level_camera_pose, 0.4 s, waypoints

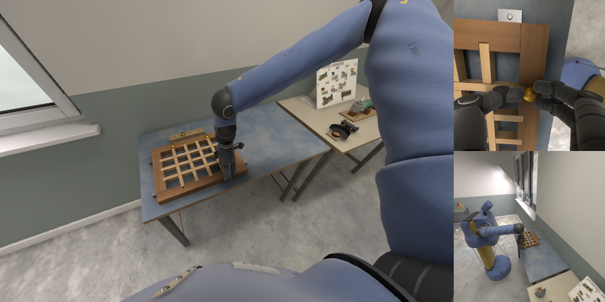R -7 599 419, -1 100 1, 40 1 -92, 15, tips 0 -20 159, 15 15 159, -15 19 160. Base. Head -5 47. Camera 644, 0 74 68, 100 0 0
R498650355499600501540501408015t500500500i500500500m500500500 B500500500 E500500

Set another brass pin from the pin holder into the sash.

R498651355499600501540501408000t500508496i500493497m500490496
